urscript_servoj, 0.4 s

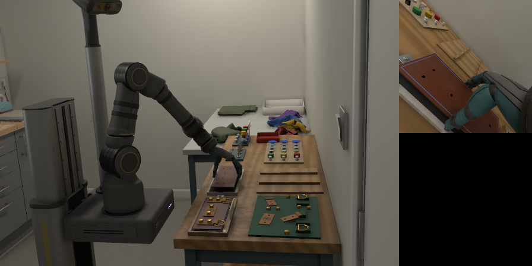R joints -53 8 0 129 -64 32 106, 358 264 32, 4 3 -100, 100 0 4, 78, tips 13 -7 104, 17 83 106, 3 82 105. Torso joints 525. Base. Camera 585 -1309 546, -19 96 -22, 98 19 -6
servoj([-0.9248, 0.1415, -0.0068, 2.2528, -1.1249, 0.5626, 1.8562])
rq_move(10)
set_thumb([0.013, -0.007, 0.104])
set_index([0.017, 0.083, 0.106])
set_middle([0.003, 0.082, 0.105])
set_torso([0.525])
set_base([0.000, 0.000, 0.0000])

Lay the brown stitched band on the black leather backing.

servoj([-0.9264, 0.1503, -0.0082, 2.2528, -1.1364, 0.5610, 1.8718])
rq_move(56)
set_thumb([0.012, -0.001, 0.106])
set_index([0.017, 0.082, 0.107])
set_middle([0.003, 0.078, 0.105])
set_base([0.000, 0.000, -0.0001])
